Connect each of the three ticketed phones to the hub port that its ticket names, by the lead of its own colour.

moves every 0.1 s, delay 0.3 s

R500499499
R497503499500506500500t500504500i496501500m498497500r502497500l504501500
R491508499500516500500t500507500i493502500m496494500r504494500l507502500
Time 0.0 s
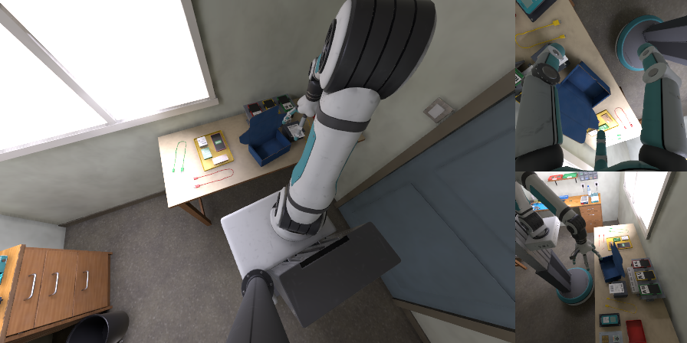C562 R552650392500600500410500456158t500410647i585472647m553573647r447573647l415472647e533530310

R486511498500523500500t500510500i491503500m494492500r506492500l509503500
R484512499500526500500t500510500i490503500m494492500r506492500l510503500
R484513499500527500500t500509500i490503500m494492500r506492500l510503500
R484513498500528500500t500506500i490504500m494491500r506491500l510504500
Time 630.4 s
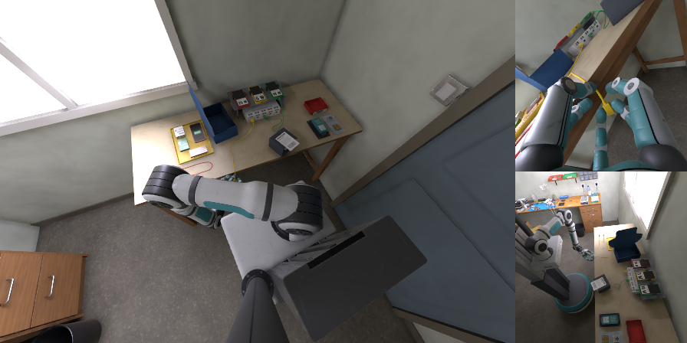C562 R467716353534516593488599488035t500475647i524492646m515521647r485521646l479493645e441605296

Rt500503498i497501498m497496498r503497498l502501499
Rt500500499i498500500m498498499r503497500l500500501
hold
Rt500499501m497499500r504498500l499500501
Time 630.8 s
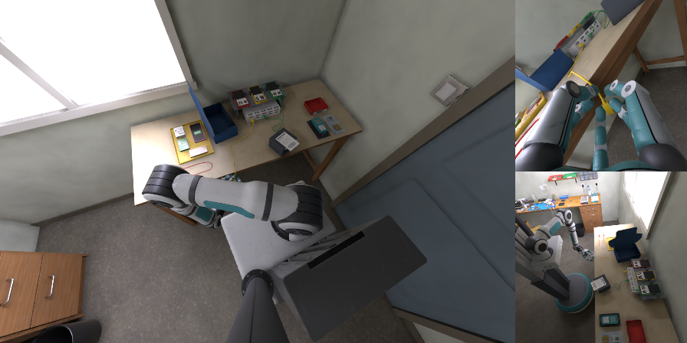C562 R467717354534516593488598487026t500481647i519494647m513517647r486517647l482494647e441605296

hold
Rm496499500
Rm496499499r504499498
hold
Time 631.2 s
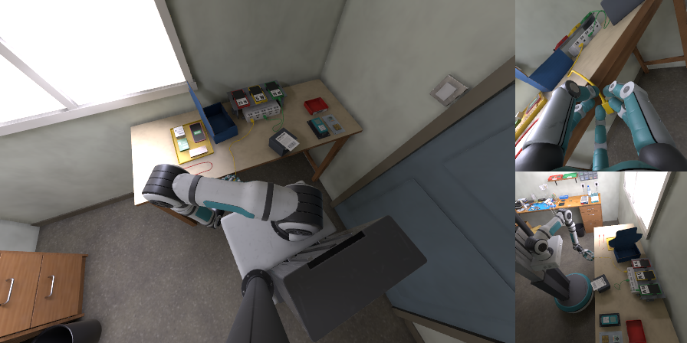C562 R467717354534516593488598487024t500481646i518494647m513516647r487516648l482494647e441605296

Rm495499498r505499498
hold
Rl499500499
Rm495500498r506499498
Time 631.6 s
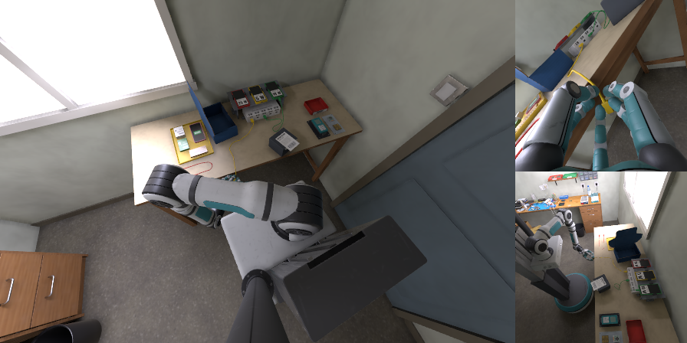C562 R467717354534516593488598487023t500481647i518494647m513515647r487515647l482494647e441605296

Rl499500500
Rm494500498
Rt500501500m495501499r505499499
Ri499501500m497500499r503499499l501500500
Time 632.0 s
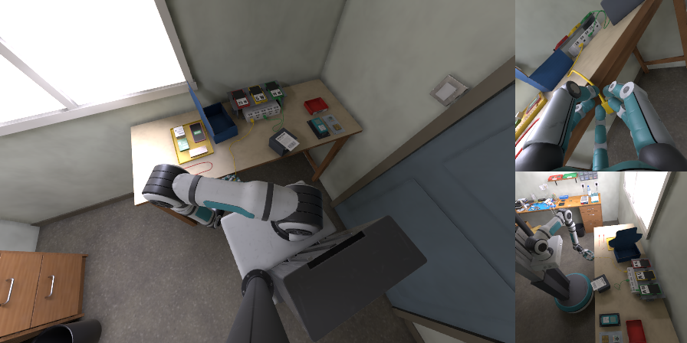C562 R467717354534516593488598487023t500481647i518494647m513515647r487515647l482494646e441605296

Rt500504498i494502497m495496497r505495497l505501498
Rt500507496i490503494m492492494r508491494l509503495
R502498499498499500500t500508496i489504494m491490494r509490493l510503494
R502497498497497500500r509492494
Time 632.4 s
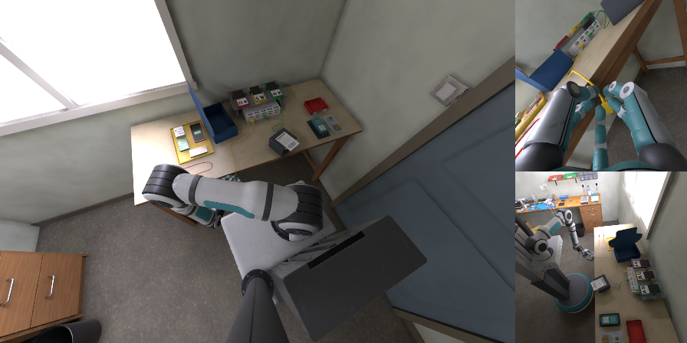C562 R467717354534516593488598487023t500482647i517494647m513515647r487516647l482494646e441605296

R502496498496496500500
R502495498495495501500t500494503i508497505m499504502r501504502l493498505
R502493498493493501500m499505502r502505502
R502492497491491501500t500494503i507498504m498505502r502505502
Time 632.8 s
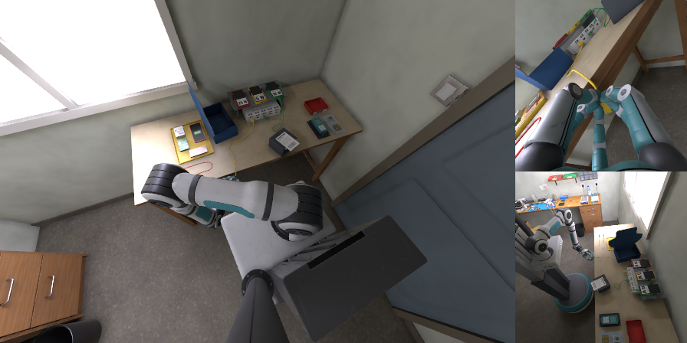C562 R467716353531519593489598484013t500488644i509497642m512510645r488510645l490497642e441602296

R502490498490490501500t500498501m496504501r504504501
R502488499488490502500
R503486500486491502500t500501500m495501499r505501499
R503484501484494503500
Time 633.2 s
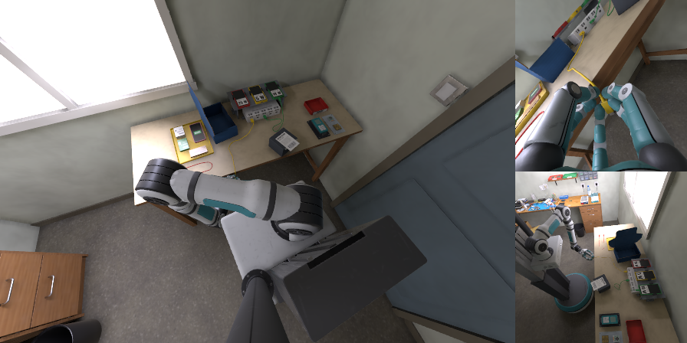C562 R467714352522528593490596474022t500482646i516495646m513514647r487514647l484495646e442595296

R503482503482498504500m494499498r506498498
R503480507480504505500
R504478510478509505500r507497497
R504477512477513505500m493498498
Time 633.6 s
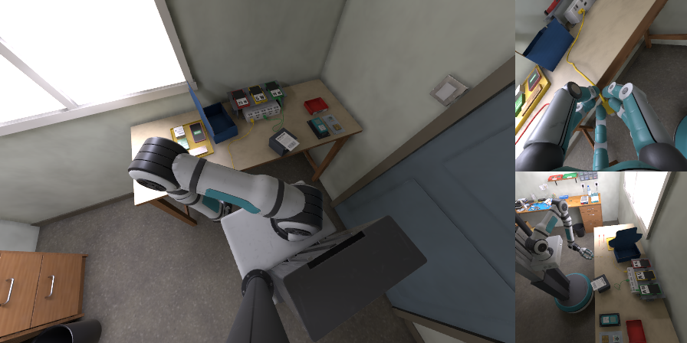C562 R467708352509550586490586451024t500483647i517495647m513516648r487517648l483495647e452573303

R505477514477516505500m493498497r507497497
R506479514480518506500m492498497r507497497
R506481514483517506500m492498497
R507483515485517506500m492498497r508496496
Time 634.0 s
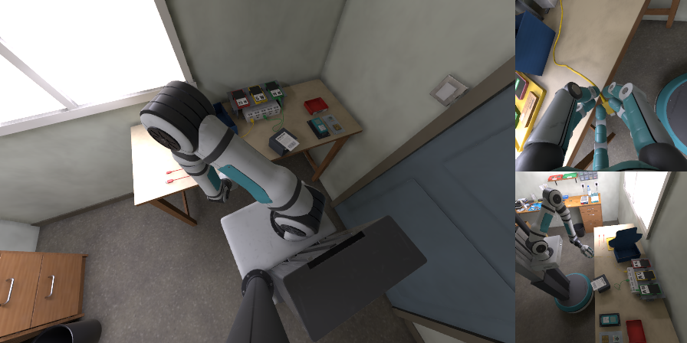C562 R469700356515576564475565428023t500483647i517495647m513516648r488516648l483495647e474549311

R509483517487518506500r509496496
R511482518489519507500m491498497
R513483518490519507500m491498497r510497496
R514485517491518506500r510497496
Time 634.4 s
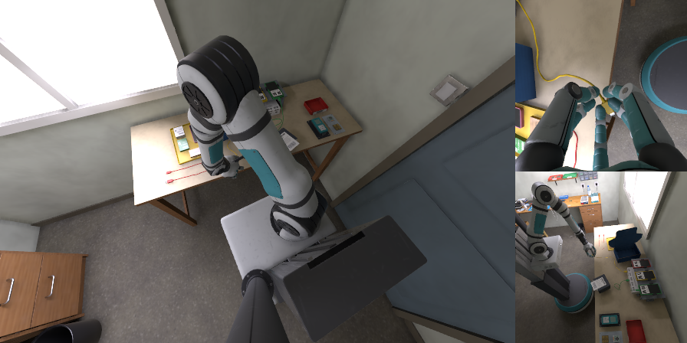C562 R471693362520590538451543424021t500483647i517495647m512515647r487515647l483495647e490541315

R514487517492517506500
R512488515494516506500m490498496r511497496
R511490513495514504500
R510492511496511503500
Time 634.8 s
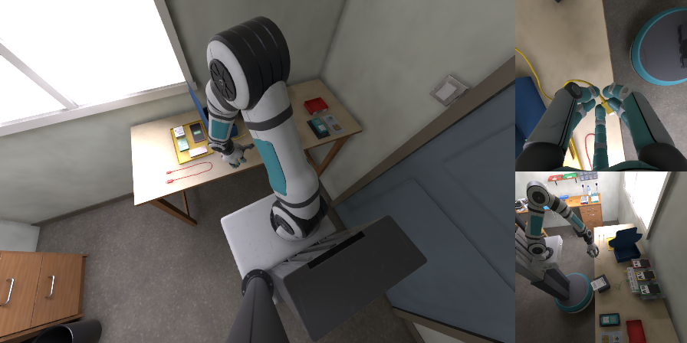C562 R476686369519596519428527436021t500483647i517495647m512514647r488515647l483495647e499538318

R509494508496508503500m489498496r512497495
R507495506497506503500
R505496504498505502500
R504497503499504501500r512497495
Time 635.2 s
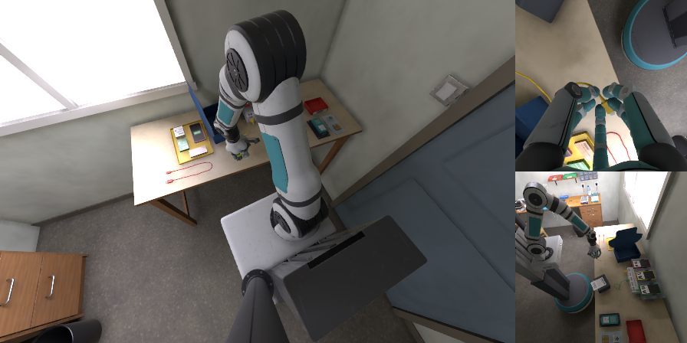C562 R480682374515598509415518450020t500483647i517495647m512514647r488514647l483495647e504537320

Rm488499496r513497495
hold
hold
Rm487499496
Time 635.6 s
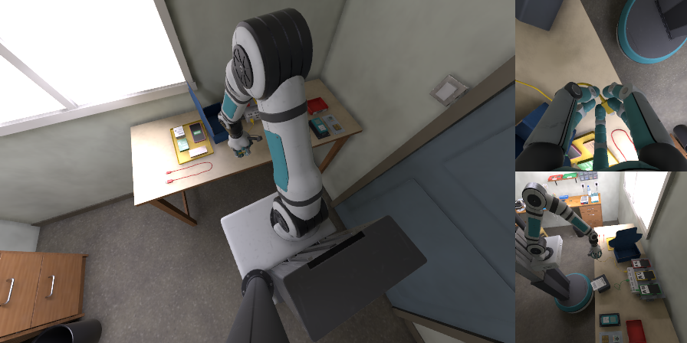C562 R481681376513599505412514455020t500483647i517495647m512514647r488514647l483495647e505537321

Rr514497495
hold
Rm486499496
Rm486499495
Rr515497494 B501497500
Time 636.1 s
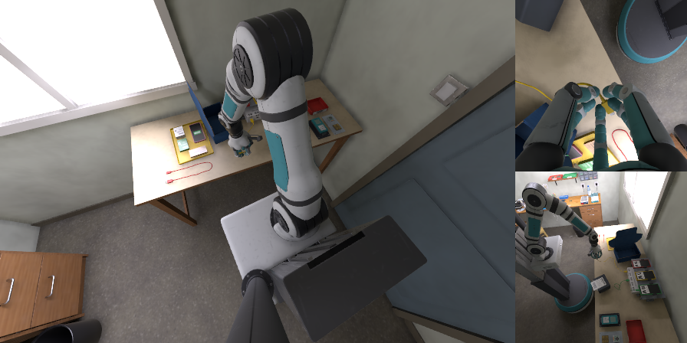C562 R481681376513599505412514455020t500483647i517495647m512514647r488514647l483495647e505537321

Rm485499495 B504487500
B508472500
Rm485499495r516497494 B513459499
B515452499
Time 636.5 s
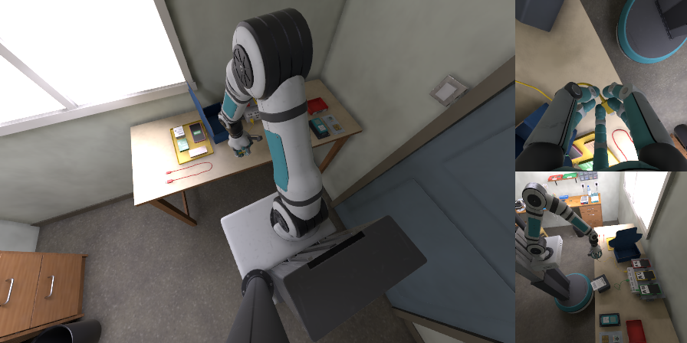C562 R482681377513599506412514455020t500483647i517495647m512514647r488514647l483495647e506537322

Rm484499495 B514454499
Rr516497493 B511464500
Rm484499494 B506480500
Rr517497493
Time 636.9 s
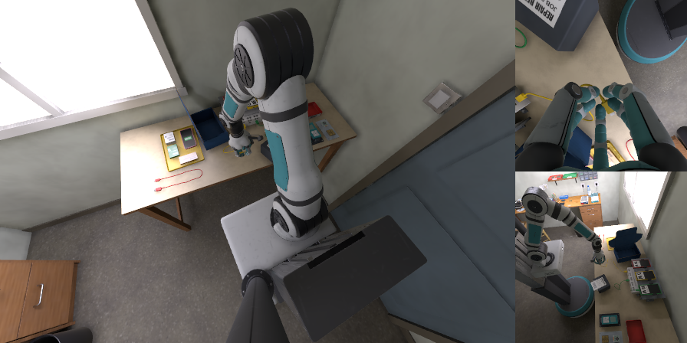C562 R482682376513599505412514455020t500483647i517495647m512514647r488514647l483495647e504537320

Rm483499494
Rm483499494r517497493
hold
hold
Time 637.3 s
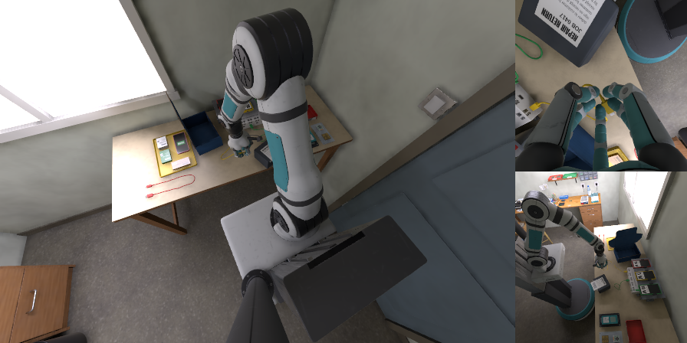C562 R481681376513599505412514455020t500483647i517495647m512514647r488514647l483495647e505537320

Rr518497493
Rm482499493
hold
Rr518497492
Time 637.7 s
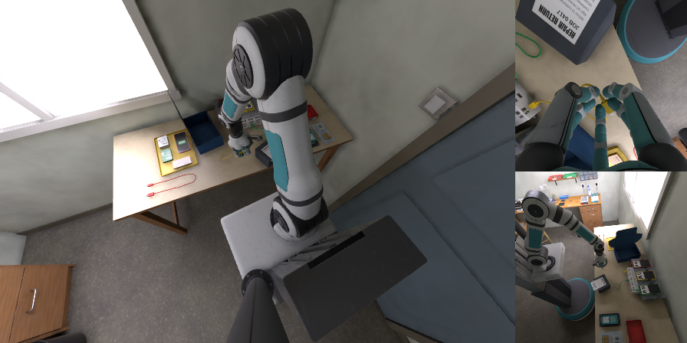C562 R481681376513599505412514455020t500483647i517495647m512514647r488514647l483495647e505537321

Rr519497492
R501499500500501500500m481499493
R501498500500504500500
R500497501500507500500r519497492
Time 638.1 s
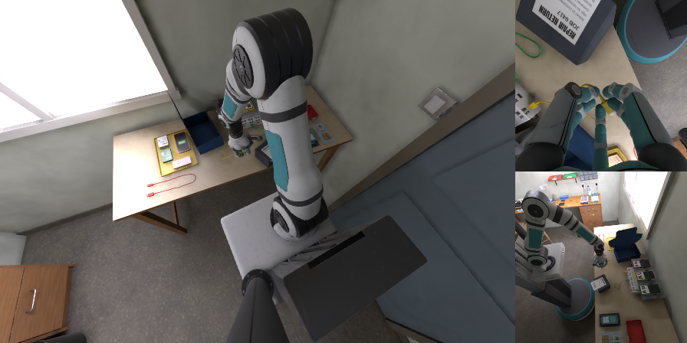C562 R481681376513599505412514455020t500483647i517495647m512514647r488514647l483495647e505537321

R500496502500509500500
R500496503499513499500r520497492
R499495504499517499500m480499493
R499493506499521499500m480499492r520497491
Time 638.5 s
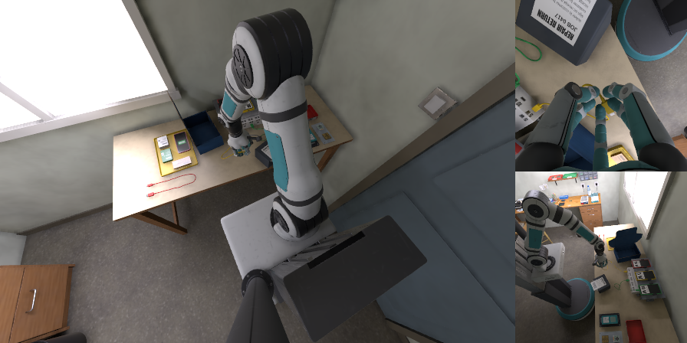C562 R481680377514599504408514463020t500483647i517495647m512514647r488514647l483495647e505537321

R499492509499525499500
R500492513499528499500
R501492517499530499500m479499492
R503493522499531499500r521497491
